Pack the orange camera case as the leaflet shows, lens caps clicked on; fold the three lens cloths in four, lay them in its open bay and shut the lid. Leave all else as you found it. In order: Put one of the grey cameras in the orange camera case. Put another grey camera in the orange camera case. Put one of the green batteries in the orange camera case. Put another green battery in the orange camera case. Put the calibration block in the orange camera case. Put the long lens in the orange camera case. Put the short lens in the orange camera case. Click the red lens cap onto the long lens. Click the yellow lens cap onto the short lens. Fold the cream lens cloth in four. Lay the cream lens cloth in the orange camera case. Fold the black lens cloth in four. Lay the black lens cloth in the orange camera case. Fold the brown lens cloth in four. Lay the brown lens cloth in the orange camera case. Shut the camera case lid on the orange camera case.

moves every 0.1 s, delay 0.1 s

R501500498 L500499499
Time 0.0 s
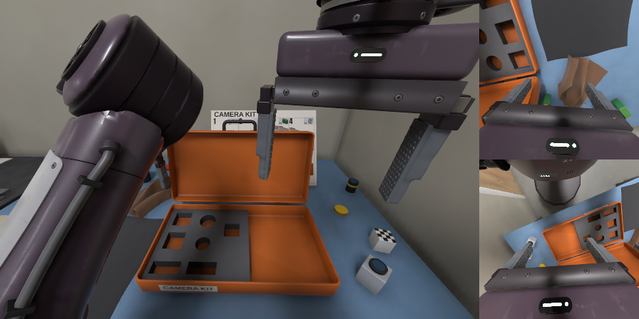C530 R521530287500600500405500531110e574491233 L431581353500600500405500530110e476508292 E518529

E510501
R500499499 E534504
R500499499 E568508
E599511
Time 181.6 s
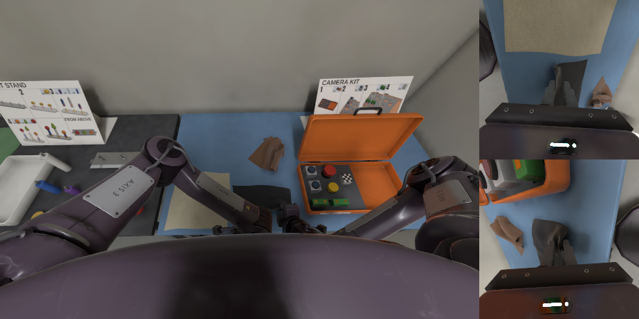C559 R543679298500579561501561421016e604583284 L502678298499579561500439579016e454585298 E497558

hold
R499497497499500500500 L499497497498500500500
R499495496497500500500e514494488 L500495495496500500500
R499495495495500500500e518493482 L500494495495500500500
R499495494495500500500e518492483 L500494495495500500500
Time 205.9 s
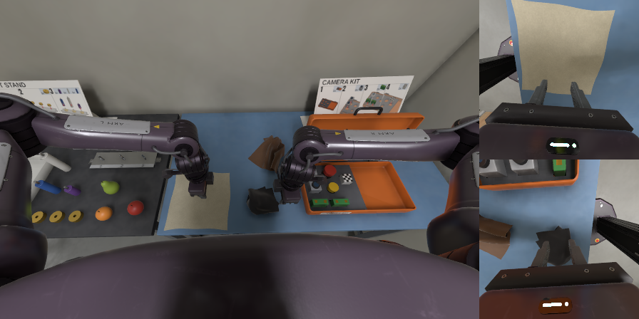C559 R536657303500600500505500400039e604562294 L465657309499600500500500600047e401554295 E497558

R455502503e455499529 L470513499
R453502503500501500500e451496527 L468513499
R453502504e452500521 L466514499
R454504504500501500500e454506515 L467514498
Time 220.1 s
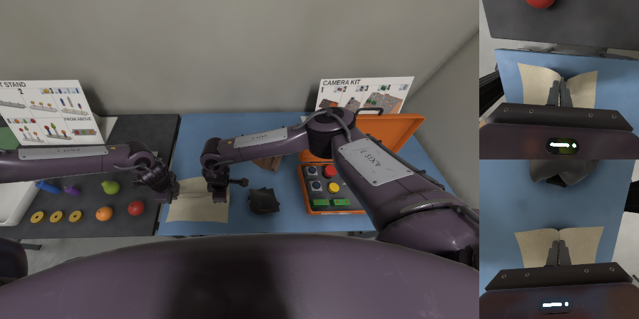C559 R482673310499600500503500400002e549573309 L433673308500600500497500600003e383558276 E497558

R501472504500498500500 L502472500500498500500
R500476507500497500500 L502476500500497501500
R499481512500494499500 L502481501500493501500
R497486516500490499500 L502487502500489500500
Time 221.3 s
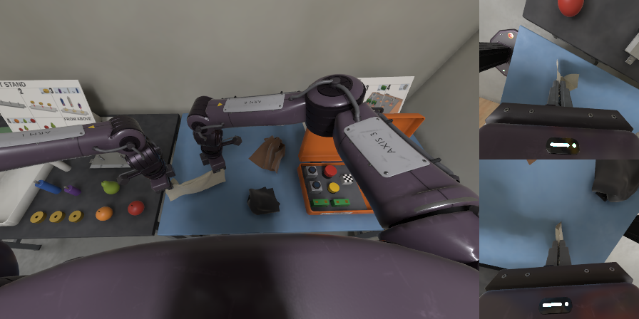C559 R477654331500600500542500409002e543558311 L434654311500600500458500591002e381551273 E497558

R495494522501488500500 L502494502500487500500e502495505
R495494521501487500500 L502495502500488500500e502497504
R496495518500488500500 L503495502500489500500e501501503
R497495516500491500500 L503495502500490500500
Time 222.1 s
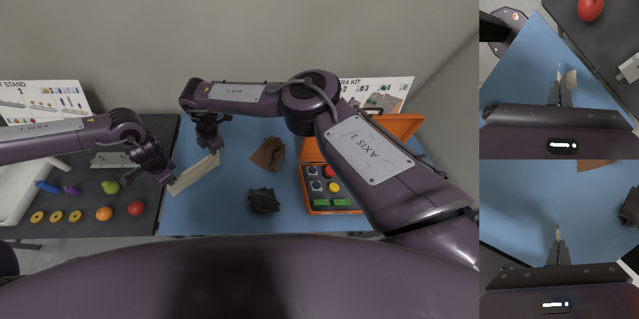C559 R472650347500600500568500427002e530554308 L436650314500600500432500574002e382550275 E497558

hold
hold
hold
hold
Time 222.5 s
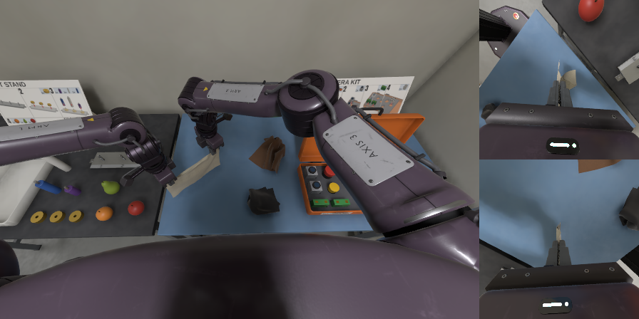C559 R472650347500600500568500427002e530554308 L436650314500600500432500574002e382550275 E497558

R503500498 L502499498
R504500498
R503499498 L502499499
hold
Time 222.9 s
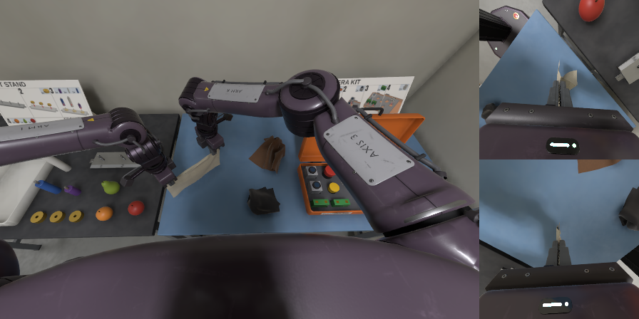C559 R472650347500600500568500427002e531554309 L436650314500600500432500574002e382550275 E497558

hold
hold
hold
hold
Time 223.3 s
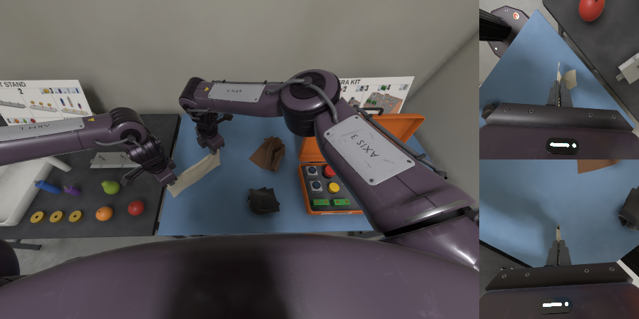C559 R472650347500600500568500426002e531554309 L436650314500600500432500574002e382550275 E497558

hold
hold
hold
hold
hold
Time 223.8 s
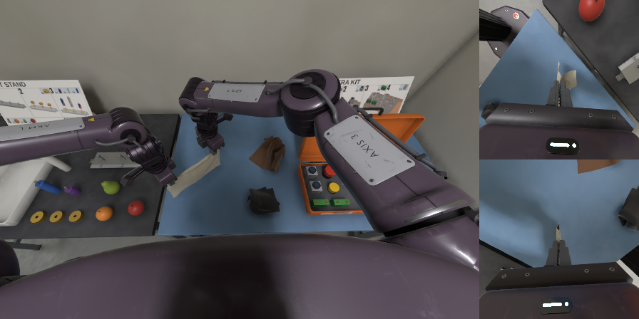C559 R472650347500600500568500427002e531554309 L436650314500600500432500574002e382550275 E497558

hold
hold
R502506498 L502506498501499501500
R503512497501499501500 L503512497501499502500
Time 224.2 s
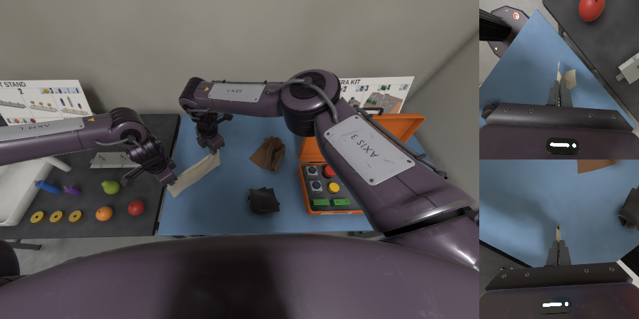C559 R472651347500600500568500426002e531554309 L436651314500600500432500573002e382550275 E497558

R505513495503499503500 L504513495503500503500
R508512493505500505500 L506512494505500504500
R509512491505500505500 L508512492505500505500
R509511491505500505500 L509511491506500505500
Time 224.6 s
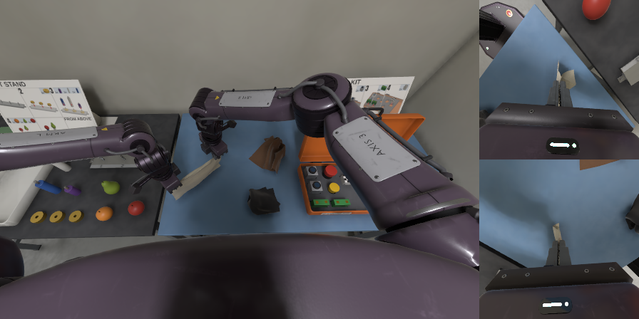C559 R475657345495600505568507427002e538557310 L438657312495600505432493573002e384553277 E497558

R508511492506500505500 L508511491506500505500
R508511491506500506500 L508511491506500505500
R509511490505500505500e520503502 L508511490505500505500
R510511490505500505500 L509510490505500505500e516506516
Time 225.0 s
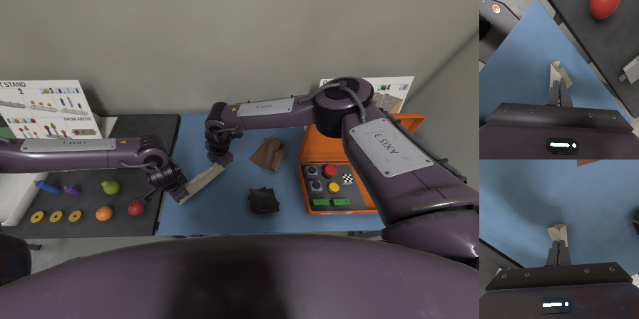C559 R478662342487598514567519428002e549559312 L441662308487598514433481572002e387557282 E497558

R509510490506500505500 L509510489505500505500e519508516
R510510489505500505500 L510510490506500505500
R510510489505500506500 L510510489506500506500
R510510489506500506500 L510510489505500506500
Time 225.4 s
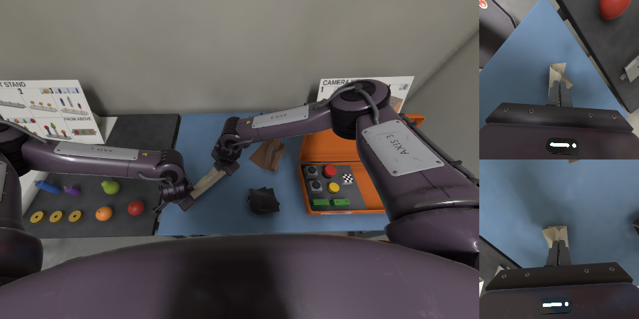C559 R481667338480596521565529430002e557561312 L445667304480596522435470570002e394561288 E497558

R511510488505500505500 L510510488505500505500
R511509488505500504500 L510509488505500505500
R511509487505500504500 L511509487505500504500
R512509487504500504500 L512509486504500504500e534513513
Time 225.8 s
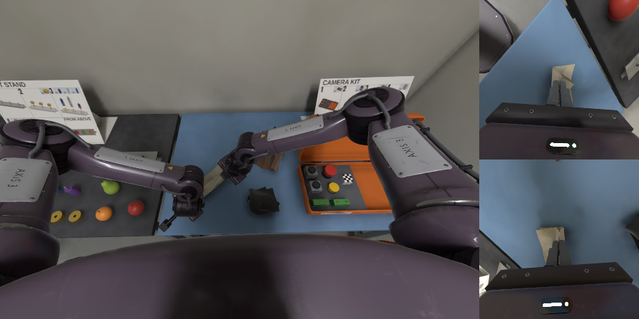C559 R486672332472591530562541433002e568565311 L450672298472591530438459567002e408571295 E497558

R513509486504500504500 L513509486504500504500e541510515
R513509486505500504500 L513509486504500504500e544509513
R513509486504500505500e520511492 L513508486504500504500e552504512
R512507486504500504500e523515489 L513507486504500504500e557499511
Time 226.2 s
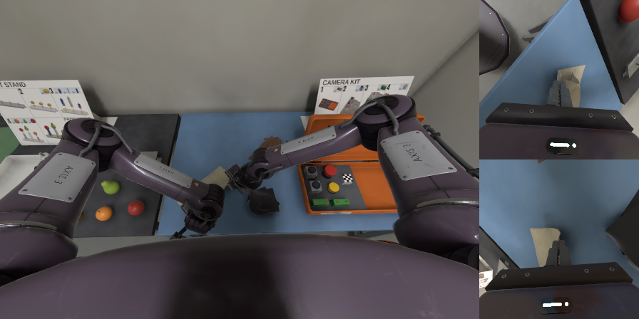C559 R491677326467587535559549436002e576568308 L455677293467588535440452564002e429574302 E497558

R511505488503500502500e519513490 L511504488503500503500e545498506
R508502490e513508493 L508502490e528498502
R504501494 L503501494e512497501
R500500498 Le502499500
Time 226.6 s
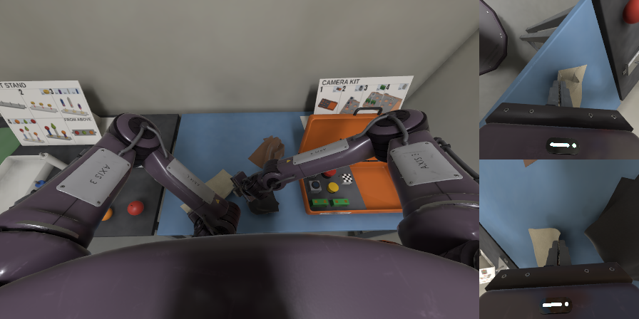C559 R495678323465586538558551437002e581572305 L458678289465586538442448563002e443574304 E497558

L499500499
hold
hold
hold
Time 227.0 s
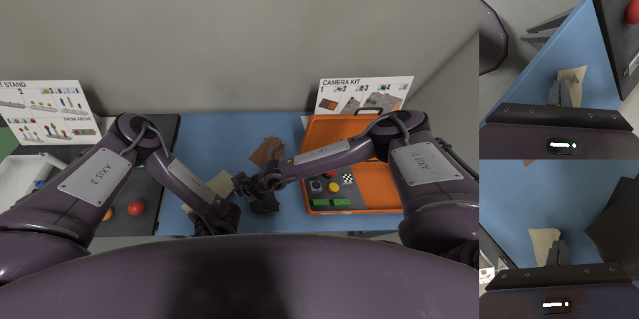C559 R495678322465586537558551437002e582572305 L459678289465586537442449563002e443574304 E497558

R499499499
R498499500
hold
hold
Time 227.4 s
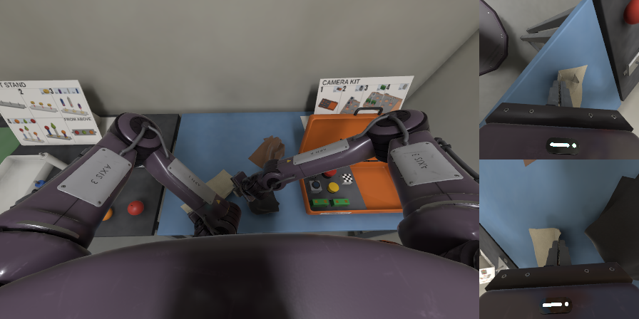C559 R495678323465586537558551437002e581572305 L459678289465586537442449563002e443574304 E497558

hold
R500500499500500501514 L500499499500500500514
hold
hold
hold
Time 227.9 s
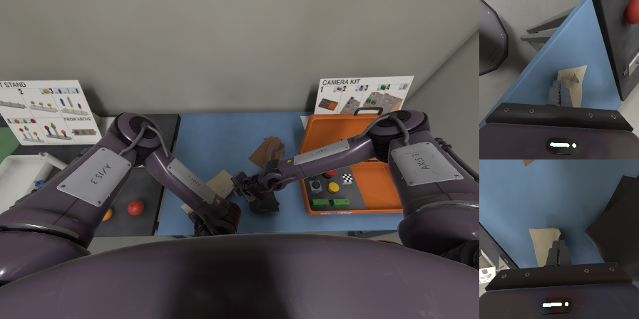C559 R495678323464586537558552437002e582572305 L459678289465586537442449563002e443574304 E497558

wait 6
L499500498
hold
L499500499
hold
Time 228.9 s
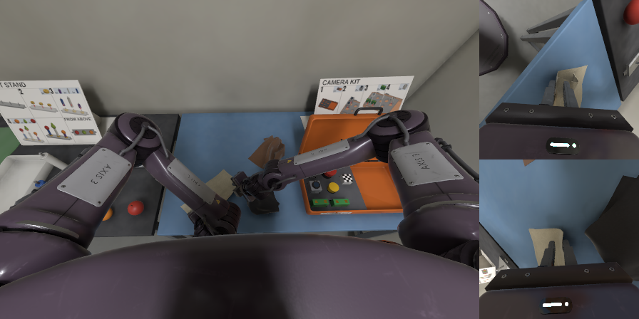C559 R495678323464586537558552437016e582572305 L458678289465586537442449563016e443574304 E497558

L499499499
R500498498500500499500 L500498499
R502493496499500498500 L502494497499500498500e501489503
R504488495497500497500 L504489494497500497500e501480506
R505486494495500496500 L505486493495500496500e494477506
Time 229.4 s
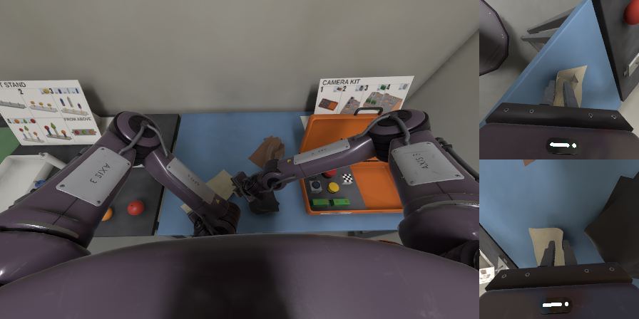C559 R495676322466587536559549436016e582570305 L459677288466587536441451564016e443570305 E497558

R505486494494500495504 L504485494494500495504
R503486495494502494500 L499486498494502495500
R500487498493504494511 L495488502493504495511
R499487500491505493500 L492488506491505493500e445476494
